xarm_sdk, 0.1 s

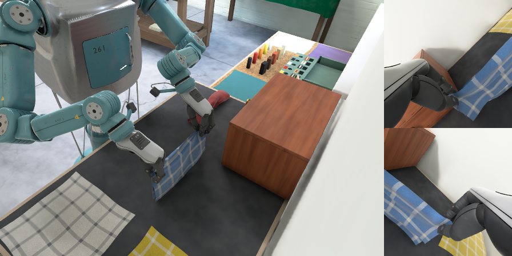R 607 -243 122, 20 2 -98, 98 10 20, 0, tips 14 34 125, 21 48 125, 4 49 125. L 597 -28 123, 20 0 -98, -98 1 -20, 0, tips 14 -35 125, 21 -48 125, 4 -48 125. Base. Camera 925 -550 687, -43 61 -67, 78 62 6
right.set_servo_cartesian([607.3, -243.0, 121.9, 168.6, 0.0, 95.9])
right.set_gripper_position(0)
right.move_thumb(14.3, 34.4, 124.7)
right.move_index(20.7, 48.4, 125.0)
right.move_middle(4.1, 48.6, 124.7)
left.set_servo_cartesian([596.6, -27.9, 122.8, -168.6, -0.2, -90.6])
left.set_gripper_position(0)
left.move_thumb(14.4, -34.6, 125.4)
left.move_index(20.9, -48.3, 125.0)
left.move_middle(3.8, -48.4, 125.4)
base.move(0.0, 0.0, 0.0)

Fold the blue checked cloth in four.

right.set_servo_cartesian([593.6, -243.3, 105.1, 166.1, 0.0, 95.9])
right.move_thumb(16.8, 49.8, 119.8)
right.move_index(20.3, 39.2, 121.0)
right.move_middle(4.6, 46.2, 123.3)
left.set_servo_cartesian([582.5, -26.7, 106.0, -166.1, 0.1, -90.6])
left.move_thumb(16.6, -52.1, 119.8)
left.move_index(19.5, -38.7, 121.4)
left.move_middle(4.3, -44.3, 123.6)
